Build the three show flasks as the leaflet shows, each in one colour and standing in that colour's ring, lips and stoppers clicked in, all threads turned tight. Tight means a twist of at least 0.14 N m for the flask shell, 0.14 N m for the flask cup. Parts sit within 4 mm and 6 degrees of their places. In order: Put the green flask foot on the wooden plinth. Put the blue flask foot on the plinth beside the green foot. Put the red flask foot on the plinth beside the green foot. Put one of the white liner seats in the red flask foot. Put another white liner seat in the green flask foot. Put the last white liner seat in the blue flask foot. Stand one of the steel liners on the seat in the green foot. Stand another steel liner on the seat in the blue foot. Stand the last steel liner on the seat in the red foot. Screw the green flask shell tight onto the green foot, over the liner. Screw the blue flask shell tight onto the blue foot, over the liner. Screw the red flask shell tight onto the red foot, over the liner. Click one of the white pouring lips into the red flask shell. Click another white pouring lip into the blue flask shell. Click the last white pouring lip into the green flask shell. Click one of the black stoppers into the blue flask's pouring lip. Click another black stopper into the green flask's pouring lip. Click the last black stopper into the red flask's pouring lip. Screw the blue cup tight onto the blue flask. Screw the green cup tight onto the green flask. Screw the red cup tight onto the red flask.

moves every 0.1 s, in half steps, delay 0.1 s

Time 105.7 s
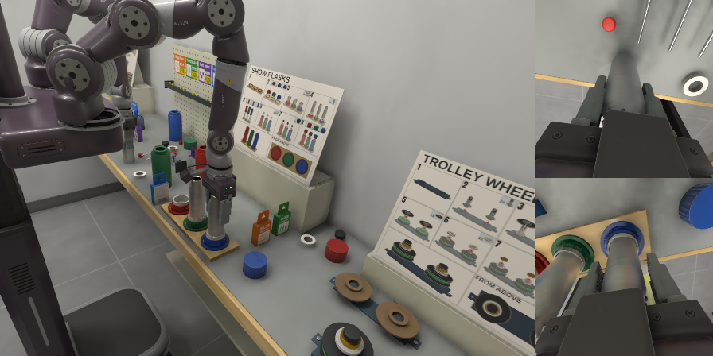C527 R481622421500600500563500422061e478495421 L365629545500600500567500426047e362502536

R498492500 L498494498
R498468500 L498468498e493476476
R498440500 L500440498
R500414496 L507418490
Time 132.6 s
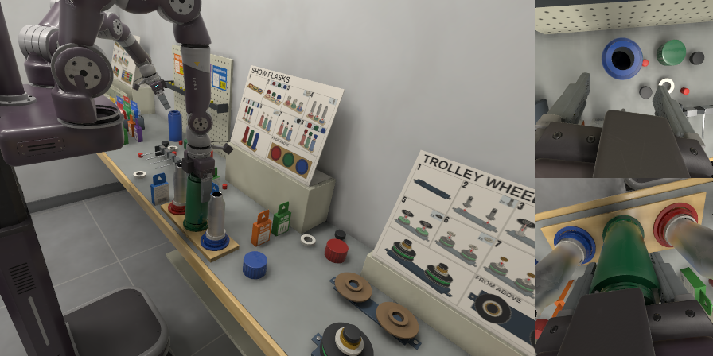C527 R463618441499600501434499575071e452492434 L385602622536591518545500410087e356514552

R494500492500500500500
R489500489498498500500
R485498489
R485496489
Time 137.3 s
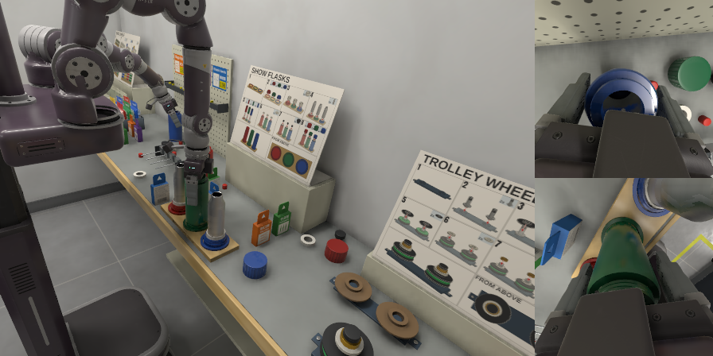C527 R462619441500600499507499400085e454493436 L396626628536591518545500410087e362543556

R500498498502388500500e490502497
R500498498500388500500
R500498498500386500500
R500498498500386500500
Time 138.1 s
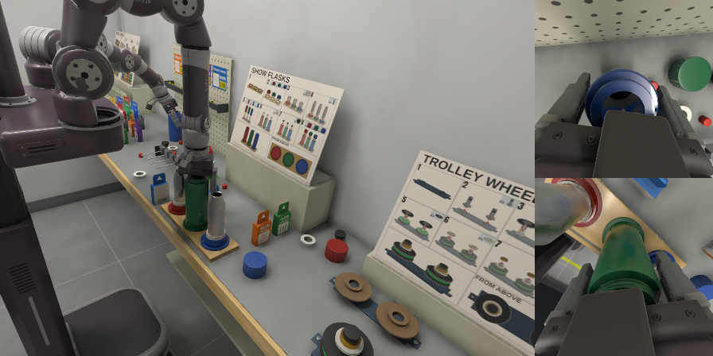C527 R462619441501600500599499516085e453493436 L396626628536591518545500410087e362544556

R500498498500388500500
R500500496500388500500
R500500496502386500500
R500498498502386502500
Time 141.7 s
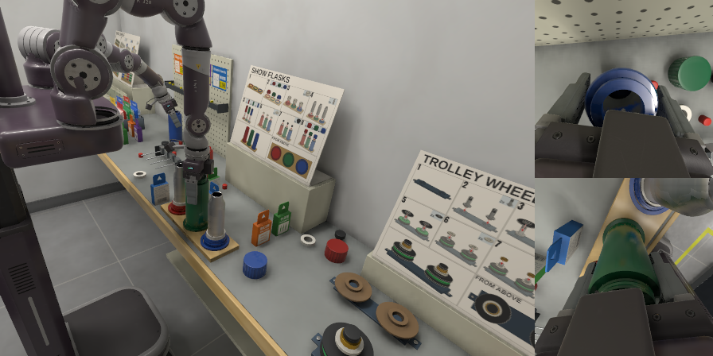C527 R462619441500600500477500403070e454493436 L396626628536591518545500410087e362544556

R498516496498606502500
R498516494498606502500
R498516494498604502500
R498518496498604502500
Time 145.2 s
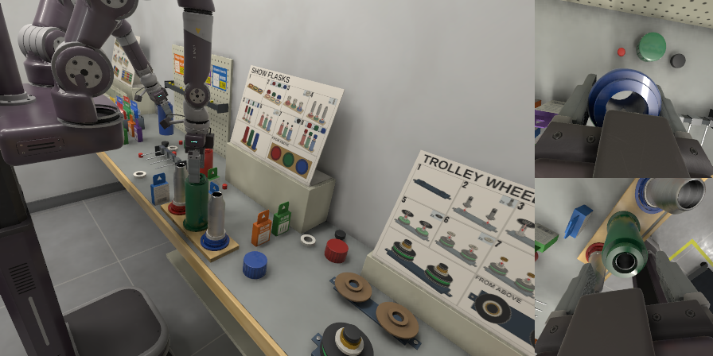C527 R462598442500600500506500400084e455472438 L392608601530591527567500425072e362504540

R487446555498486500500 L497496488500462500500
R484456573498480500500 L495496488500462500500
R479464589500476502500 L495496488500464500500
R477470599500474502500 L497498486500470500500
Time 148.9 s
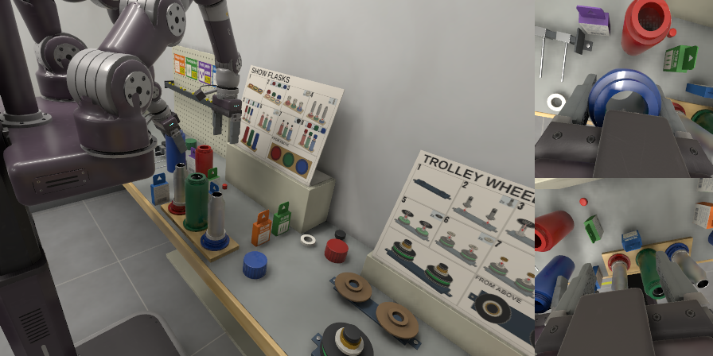C527 R480584475501600499567499426084e460474435 L434607501529591529570500428072e398489471

B500463500
B500476500
B500490500
hold
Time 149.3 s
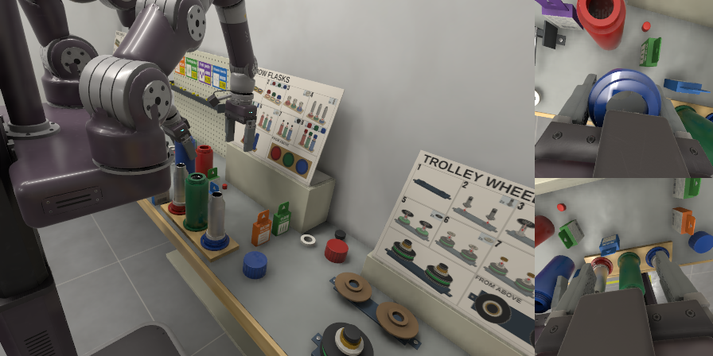C527 R490584464500600500567499425084e471474423 L444607490529591529570501428072e409489459

R494498504
hold
hold
hold
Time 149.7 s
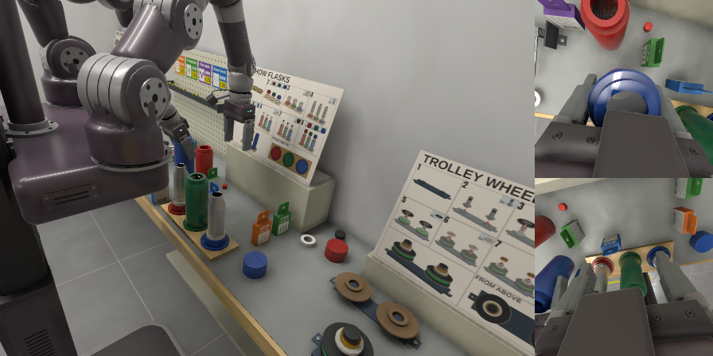C527 R488584466501600499567499426084e471474423 L442607492529591529570500428072e409489459

R510498469e505496482 L513474487500506500500
R519496443e505496480 L525450479500512500500e503458486
R527496414e509490475 L544432464500520500500e515438485
R537494400e513482475 L559426451500526500500e521434483
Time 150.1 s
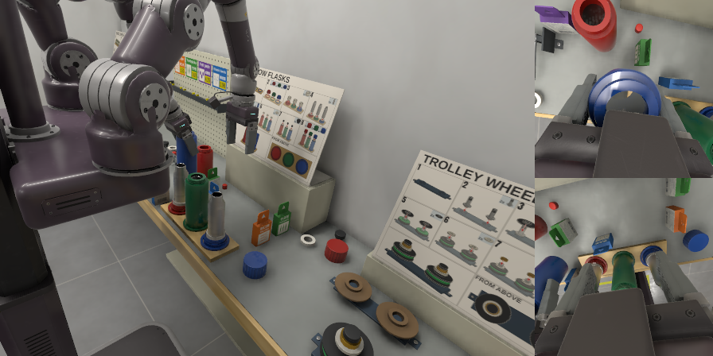C527 R491583458501600499567499426084e473473419 L446600489531591527566500424072e409485457

R540498392e527470446 L569428442500530500500e519440475
R540498392502500502500e516486465 L570430434500532500500e517444473
R538498392e527480442 L566434426498532500500e512448469
R536496392e516488463 L564436422498532498500e508456467
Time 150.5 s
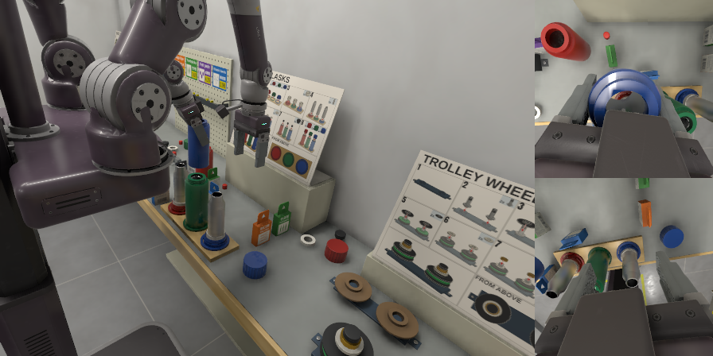C527 R500584436500600500567500426084e478467409 L460586477535591521548501412072e413472452

R536498392e525484443 L561444414498534498500e508464467
R536496394e525488441 L561452407500534500500e518466467
R538498394e523492439 L555464399500536500500e524474467
R538498394e525494441 L552474391498536500500e524482465
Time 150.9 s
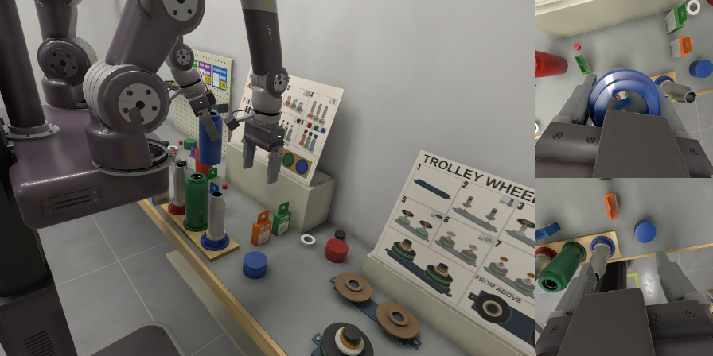C527 R508583414500600501567501426084e484463396 L472576460539591512527501404072e416463446

R538498394498500500500e512496467 L544484389498536500500e520494463
R536498394 L536494386498536498500e518506459
R536498394 L526502386498534498500e514512459
R536498394 L520504389498534500500e514514457
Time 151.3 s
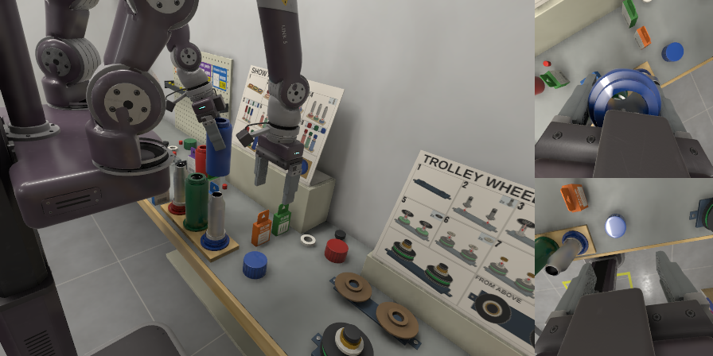C527 R517583392499600501567501426084e489463383 L480575438541591502501501400072e422461438

R536498396498500498500 L513504405498528500500e510512463
R535498400 L506502430498520498500e505510474
R529498416498500500500 L500500460498512498500e499506484
R521500439498500500500
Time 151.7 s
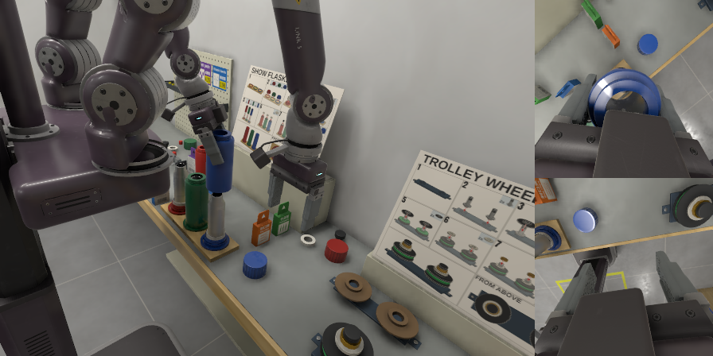C527 R524583371500600501567501426084e493463370 L483576421540591494484501401072e425463431

R510500467 L498496498
hold
hold
R500498500
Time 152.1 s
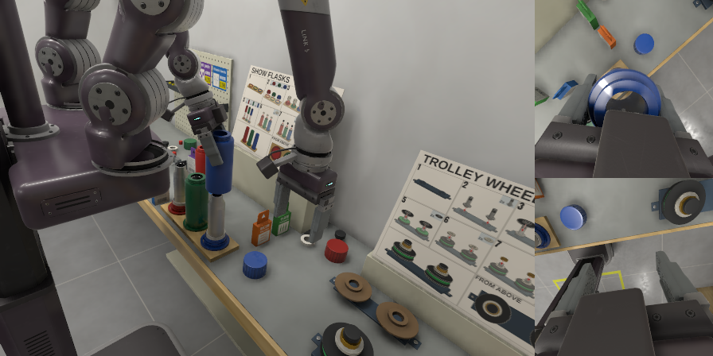C527 R526583365500600501567501426084e495464366 L483576420540591493483500401072e425463430

hold
hold
L496498502
hold
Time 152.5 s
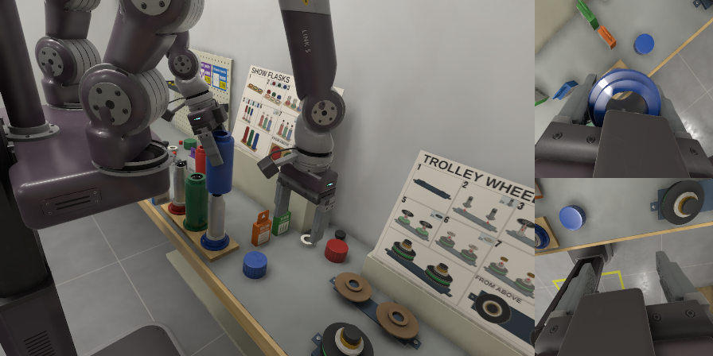C527 R527584364500600500567501426084e495464366 L483576420540591493483500401072e425463430

hold
L496500502
hold
hold
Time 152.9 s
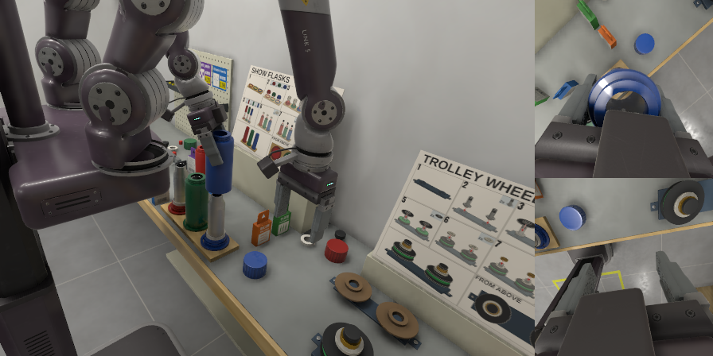C527 R527583365500600500567500426084e495464366 L483576420541591493483500401072e425464431

Re502500500 L494522502e502522500
Re504500500 L494546502500500502500e504546500
Re504500500 L496566502e502566500
Re504500500 L496574502e504574500
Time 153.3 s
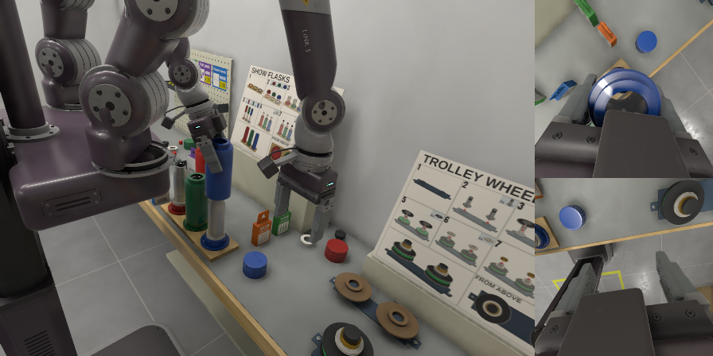C527 R527583365500600500567501426084e495464366 L483583421540592493483500401072e425468431

Re504500500 L494580502e512574497
L494578500e532562494
L496578500
L496578500
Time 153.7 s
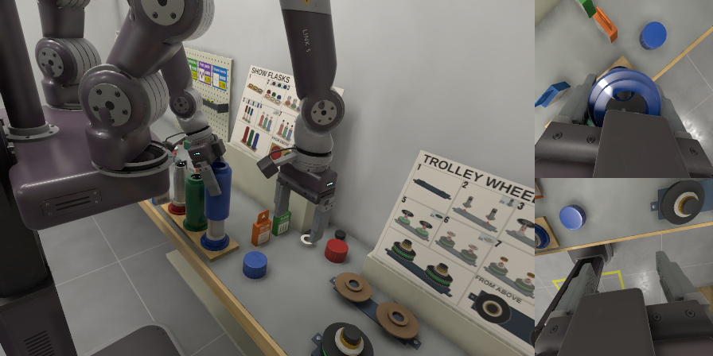C527 R527583365500600500567500426084e496464366 L482600421539592494483500401072e429483430

L496568500
L496552500
L496538500
L498524500
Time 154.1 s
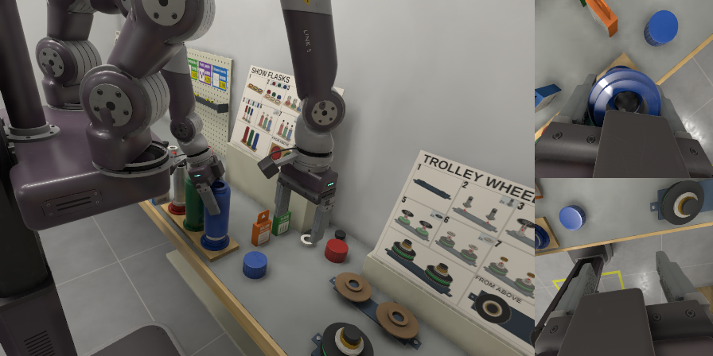C527 R527584365500600500567500426084e495464366 L482614421540592493483500401072e437494429

L496512500
hold
hold
hold
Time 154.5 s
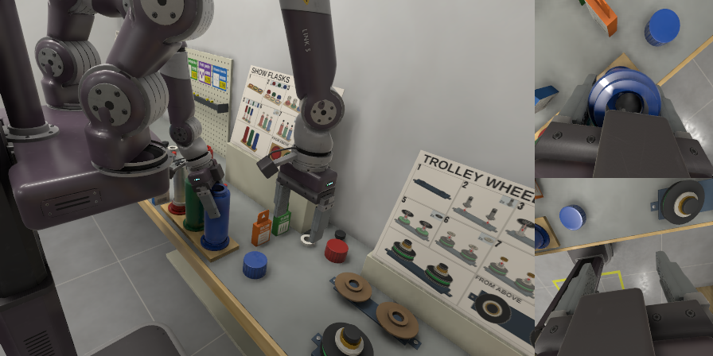C527 R527583365500600500567500426084e496464366 L482615421540591493483500401072e438497429

L498498500500500500500
hold
hold
hold
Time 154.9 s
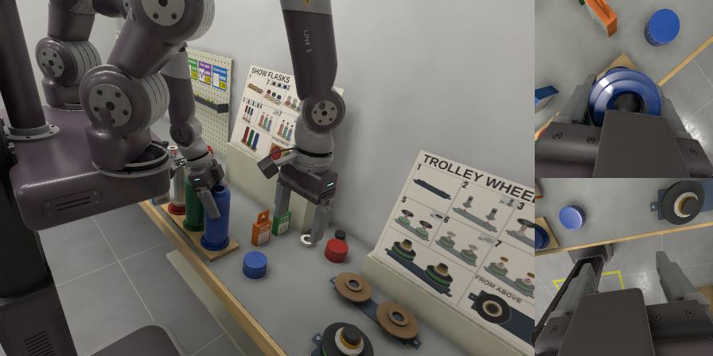C527 R527584365500600500567501426084e495464366 L483615421540591493483500401072e438497429

hold
L498500500500500500512
hold
hold
hold
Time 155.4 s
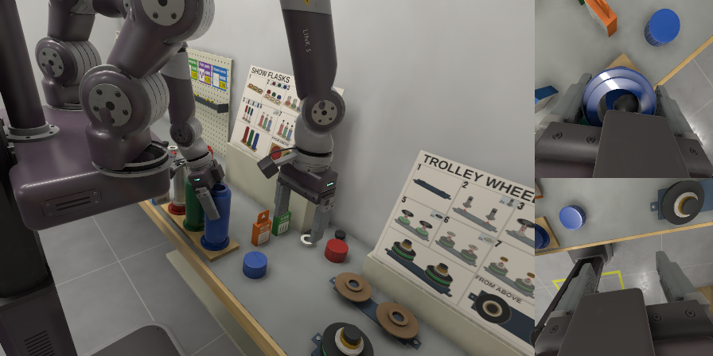C527 R527584365500600500567500426084e495464366 L483616421540591493483500401084e438497429

L496500502500500504500
L494504502503500514500
L492506502505500524500
L492504500506500532500
L492502500506500536500
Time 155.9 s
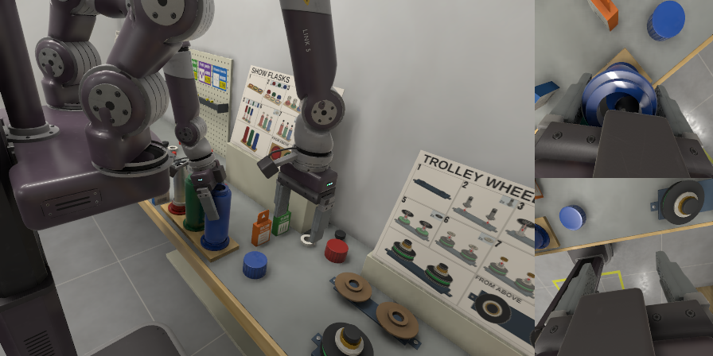C527 R527583365500600500567500426084e495464366 L482616421531595495483500401084e440497428

L490500503506500536500
L492498504506500532500
L492498502503500526500
L494498502503474516500
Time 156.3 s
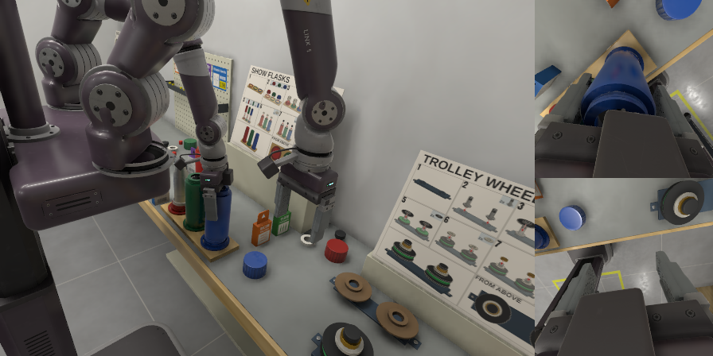C527 R527584365500600500567500426084e495464366 L481617421507600499483500401084e445498428

L496498500500430506500
Re502502500 L496498500500398502500e510498497
L496500500500388500500
L498500500500386500500
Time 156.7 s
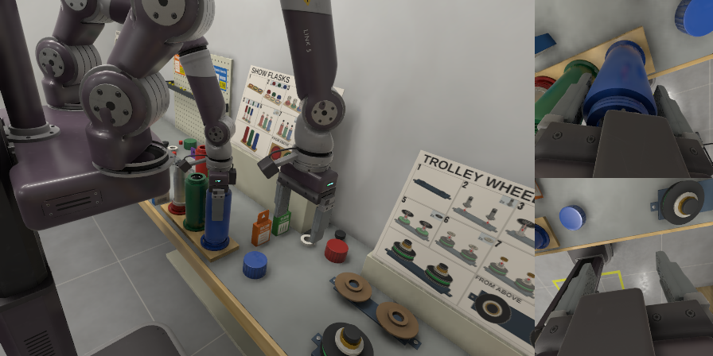C527 R527584365500600500567500426084e495464366 L480617422499600500526500403084e447498427

L498498500500388500500
L498498500502386500500
L498498500502386500500
L498498500500386498500
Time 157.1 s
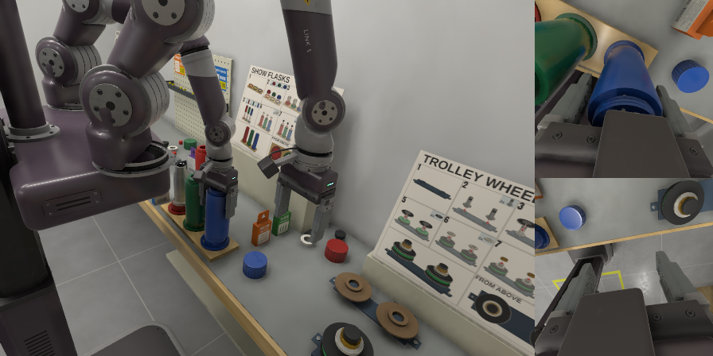C527 R527584365500600500567500426084e495464366 L480617422499600500589500454084e448498427

L498498500500386498500
L498498500502386500500
L498498500502386500500
L498498500500388500500
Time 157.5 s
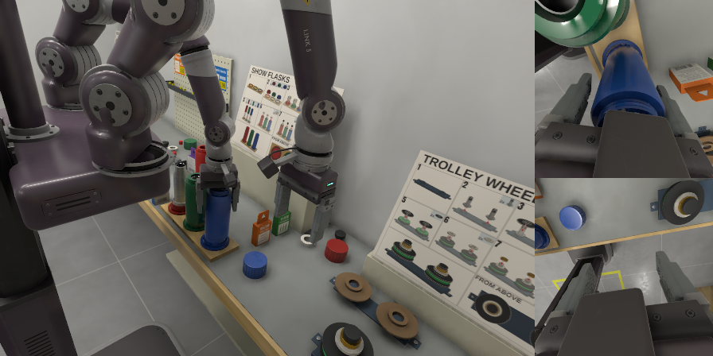C527 R527584365500600500567500426084e495464366 L480617422500600500594500535084e448498427

L496498500500386498500
L496500500500410500500
L496500500500456500500
L498498500
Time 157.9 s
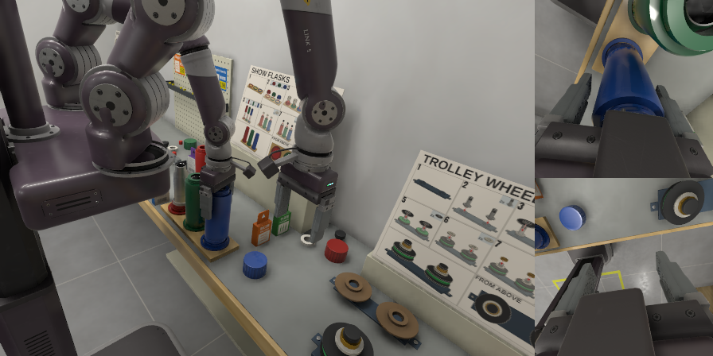C527 R527584365500600500567501426084e495464366 L480617422500600499543500590084e448498427

hold
hold
L498498500500524500473
L498498500500568500500
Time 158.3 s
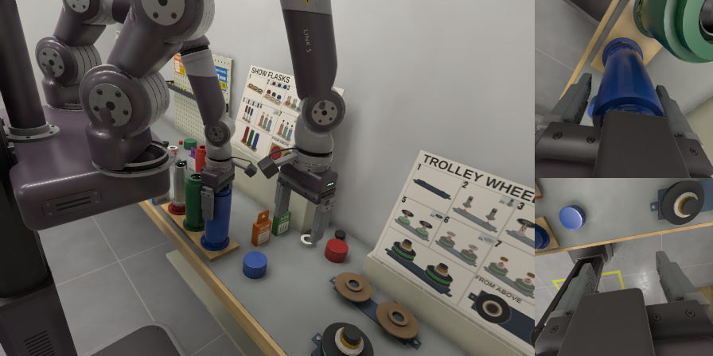C527 R527584365500600500567501426084e495464366 L480617421500600499540501592084e448498427

L498498500500602498500
L496500500500614498500
L496502500500614500500
L496506500500614500500
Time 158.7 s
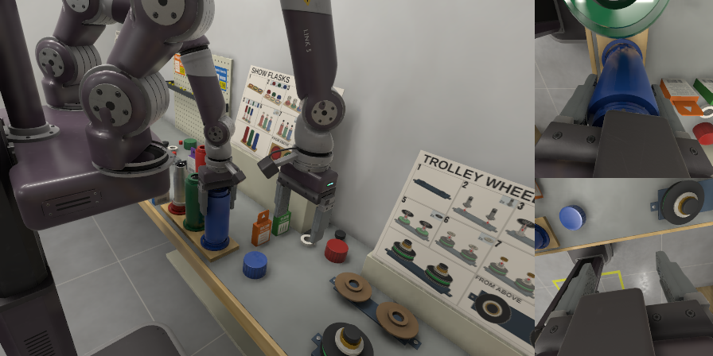C527 R527584365500600500567501426084e495464366 L480617421500600500591500542070e448498427

L498508502498614500500
L498508502500614500500
L498506502500614498500
L498508502500614498500
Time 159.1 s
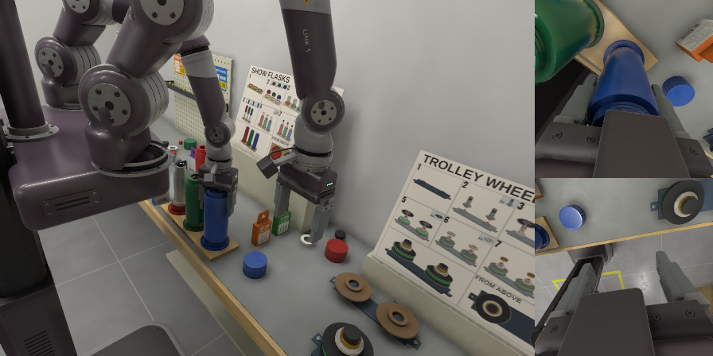C527 R527583364500600500567500426084e495464366 L480617421500600500592500462070e448498427

L498508502498614500500
L498508502500614500500
L498508502500614500500
L498508502500614500500
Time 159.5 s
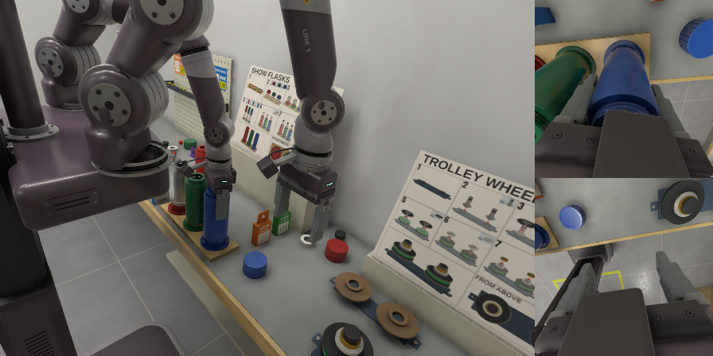C527 R527583364500600500567500426084e496464366 L480617421500600500533500406070e448498427

L498508504500614500500
L498508504500612500500
L498508504500612500500
L498508504502614500500
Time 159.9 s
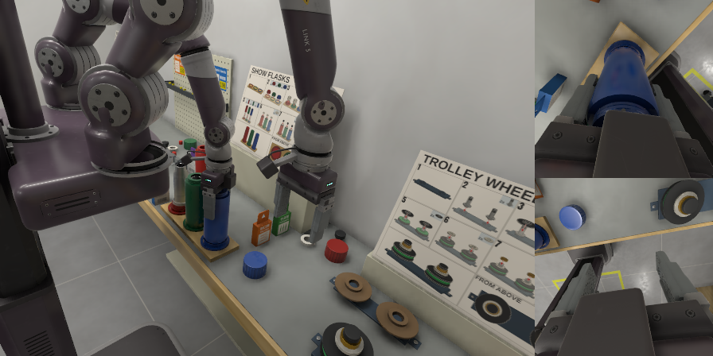C527 R527583364500600500567500426084e495464366 L480618421500600499453499412070e448498427

L498508504502614500500
L498508504502614500500
L498508504502614500500
L498508504502614498500
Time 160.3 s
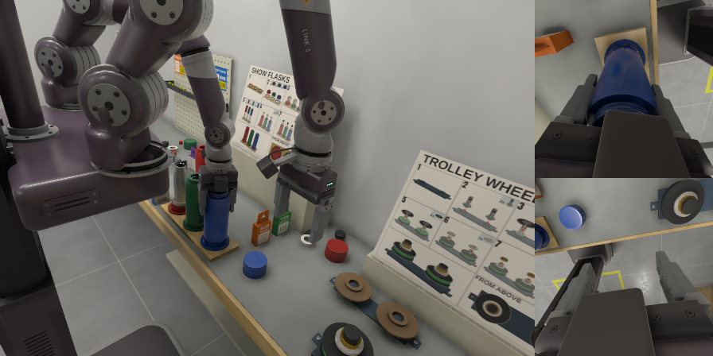C527 R527583364500600500567500426084e495464366 L480618421500600499403499476070e449499427

L498508504502614498500
L500508504502614500500
L500508506502612500500
L500508506500612498500
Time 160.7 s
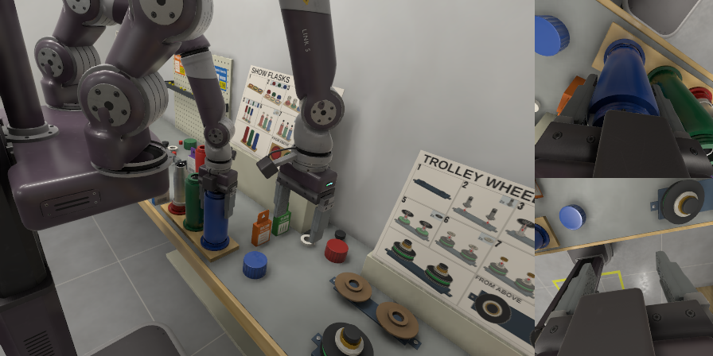C527 R526583364500600500567500426084e495464366 L480618421499600499417500555070e449499427

L500508504500614498500
L500508504502614498500
L500508504502590498500
L500508504502546498500
